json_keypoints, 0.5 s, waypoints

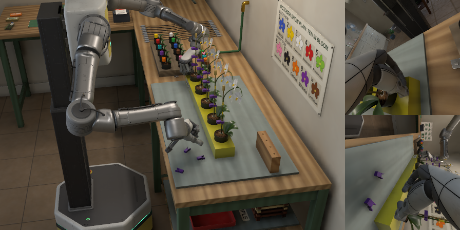R 455 -466 89, 71 11 -69, -14 99 1, 13, tips 16 30 122, 18 72 124, 7 47 80, -11 43 71. L 527 148 64, 11 -17 -98, 87 50 1, 0, tips 19 -46 120, 20 -55 121, 7 -49 67, -11 -47 60. Base. Camera 133 -1901 1163, 12 83 -54, 99 -16 -2
{"right": {"points": [369.3, -479.6, 172.1, 456.9, -482.5, 88.5, 452.1, -449.8, 88.9], "thumb": [16.4, 30.2, 122.0], "index": [17.6, 72.0, 123.6], "middle": [6.9, 46.9, 79.9], "ring": [-10.8, 43.4, 71.4]}, "left": {"points": [513.6, 168.7, 181.5, 535.5, 153.0, 64.2, 518.2, 143.0, 64.0], "thumb": [19.0, -45.9, 120.4], "index": [20.3, -54.7, 121.1], "middle": [7.3, -48.8, 67.5], "ring": [-10.8, -47.1, 60.0]}, "base": [0.0, 0.0, 0.000]}

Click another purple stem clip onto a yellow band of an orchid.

{"right": {"points": [370.2, -512.5, 125.9, 456.5, -516.7, 41.0, 451.6, -483.7, 41.0], "thumb": [16.7, 30.4, 122.0], "index": [17.4, 72.2, 123.8], "middle": [6.9, 47.2, 79.7], "ring": [-10.8, 43.4, 71.5]}, "left": {"points": [514.1, 170.0, 171.9, 535.8, 153.8, 54.6, 518.5, 143.8, 54.4], "thumb": [22.1, -72.8, 107.4], "index": [25.1, -32.0, 106.0], "middle": [7.3, -48.0, 68.1], "ring": [-10.8, -47.2, 60.0]}, "base": [-0.1, 0.0, 0.000]}
